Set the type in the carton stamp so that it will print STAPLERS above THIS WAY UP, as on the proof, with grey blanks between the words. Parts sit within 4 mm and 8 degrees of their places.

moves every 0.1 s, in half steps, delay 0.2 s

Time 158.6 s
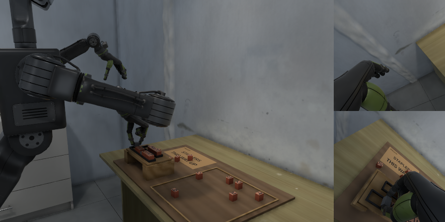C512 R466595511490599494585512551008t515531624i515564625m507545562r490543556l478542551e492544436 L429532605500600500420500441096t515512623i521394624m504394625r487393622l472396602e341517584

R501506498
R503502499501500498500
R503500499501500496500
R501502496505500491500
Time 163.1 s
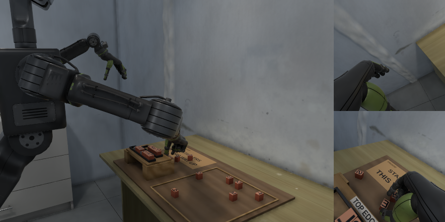C512 R501611513475594524560496580017t515524624i515569625m506544574r490540566l479539559e495545408 L429532605500600500420500441096t515512623i521394624m504394625r487393622l472396602e341517584

R501510498i500496500
Rt500504500i500496500
Rt500504500i500496500
Rt500501500i500498500
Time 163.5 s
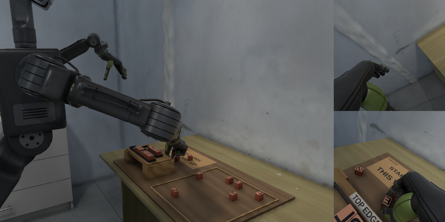C512 R501614513475594524560496580011t515529624i515565625m506544574r490540566l479539559e494546409 L429532605500600500420500441096t515512623i521394624m504394625r487393622l472396602e341517584

Rt500503499i500496499
Rt501507498i501492498m500500497r500500497l500500498
R499498497t501509497i501491497l501500497
R499496497t501510497i502490497m500500497r500500497
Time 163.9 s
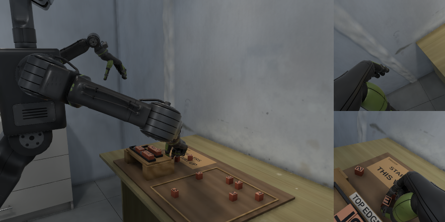C512 R501614513475594524560496580008t515530624i515564625m506544573r490540565l478539559e494546409 L429532605500600500420500441096t515512623i521394624m504394625r487393622l472396602e341517584

R499484497m500500497r500500497l501501497
R499472497m500500497r500500497e507480498
R499462497m500500497r500500497l500500498
R499454497m500500497r500500497l500500498
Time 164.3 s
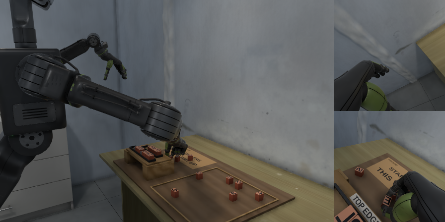C512 R501612513475594524560496580008t515531624i516563625m506544570r490540562l479540556e494546408 L429532605500600500420500441096t515512623i521394624m504394625r487393622l472396602e341517584

R499448497
R497444497m500500497r500501497l500501498
R489446496499504502500
R475450497497510503500m500500497l500501498
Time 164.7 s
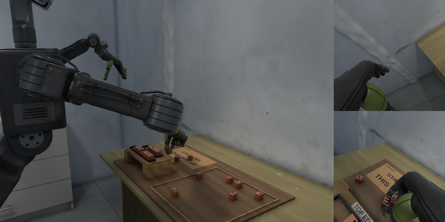C512 R501602513475594524560496580008t515531624i516563625m507544566r490540559l479540553e496541407 L429532605500600500420500441096t515512623i521394624m504394625r487393622l472396602e341517584

R453456495491518507500
R434462494488524510500m500501498r500502499l500501499e504490517
R427472494489528513500e503496527
R430484493489530513500e501504532
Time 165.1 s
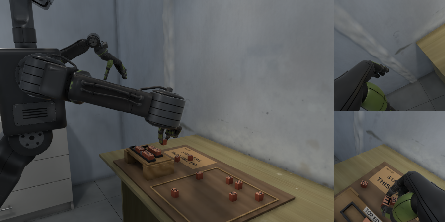C512 R492591512474594522570503572008t515531624i516563625m507544563r490541556l478541551e497537407 L429532605500600500420500441096t515512623i521394624m504394625r487393622l472396602e341517584

R446496495492522510500e500506530
R467502496495514507500e499508521
R484508496
R495510496
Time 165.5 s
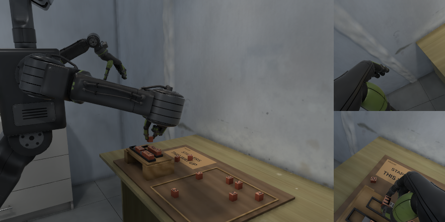C512 R480589512471593521580511559008t515531624i516563625m507545562r490543556l478542551e497538412 L429532605500600500420500441096t515512623i521394624m504394625r487393622l472396602e341517584

R499506497
hold
R499498497500500500500
R499498497
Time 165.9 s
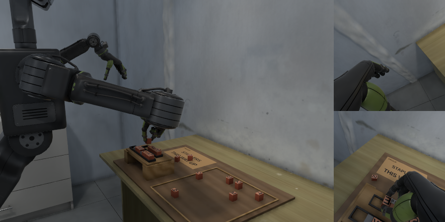C512 R479591511470593521581513557008t515531624i516563625m507545562r490543556l478542551e497539413 L429532605500600500420500441096t515512623i521394624m504394625r487393622l472396602e341517584

R499500497
R500510496498504499500
R500520494498508499500
R500520494498508499500
R501516496
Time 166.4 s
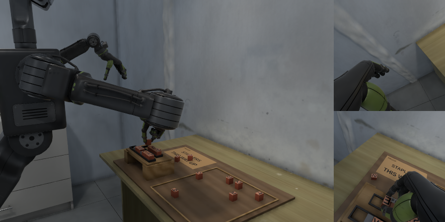C512 R479593511471593521582513556008t515531624i516563625m507545562r490543556l478542551e497540413 L429532605500600500420500441096t515512623i521394624m504394625r487393622l472396602e341517584

R501510498
R501506498
R503502499503500499500
R503500499503500497500
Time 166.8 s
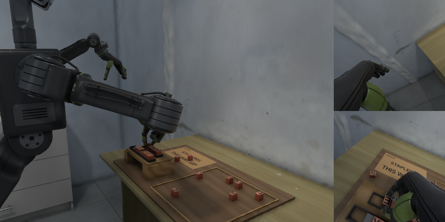C512 R479596511472594521584513553008t515531624i516563625m507545562r490543556l478542551e496542414 L429532605500600500420500441096t515512623i521394624m504394625r487393622l472396602e341517584

R500502496505500491500t502510498i500491498
R496504492507500486500
R495506490511500483500
R493506489511500483500
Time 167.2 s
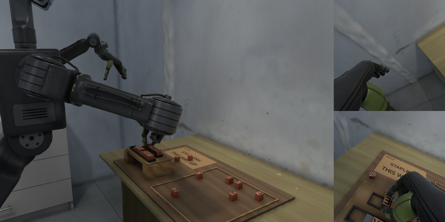C512 R480597511478594525584506554008t516530624i515563625m507545562r490543556l478542551e495544412 L429532605500600500420500441096t515512623i521394624m504394625r487393622l472396602e341517584

R496504492506500489500
hold
hold
Rt500507498i501493498
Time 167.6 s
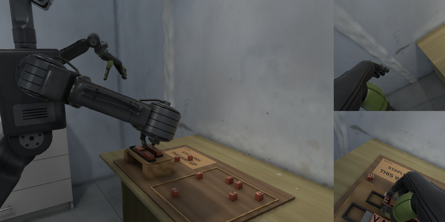C512 R479598510485595529584496554008t516531624i515563626m507545562r490543556l478542551e494547410 L429532605500600500420500441096t515512623i521394624m504394625r487393622l472396602e341517584

R499500497t500502499i500497499
Rt500499500i500501500
Rt500497500i500503500
Rt500495500i500505500
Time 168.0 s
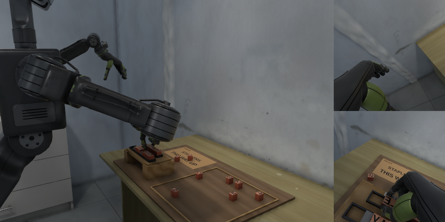C512 R479598510485595529584496554009t516530624i515564626m507545562r490543556l478542551e494547410 L429532605500600500420500441096t515512623i521394624m504394625r487393622l472396602e341517584

Rt500494500i500506500m500499505r500500503l500498504
Rt500496500i500503500m500498507r500499504l500499503
Rm500498508r500498507l501498506
Rt499500500m500500506r499499504l500500503
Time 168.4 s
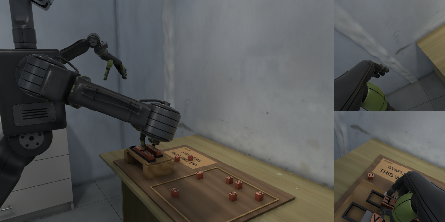C512 R479599510485595529584496554017t516525624i515570626m507544566r490542559l478540553e494547410 L429532605500600500420500441096t515512623i521394624m504394625r487393622l472396602e341517584

R499496497m500500502r499501503l500500503
R499494497t499499500m500500502r500500502l500500502
R499486497m500500502r500500502e504488501
R499480497e506484502
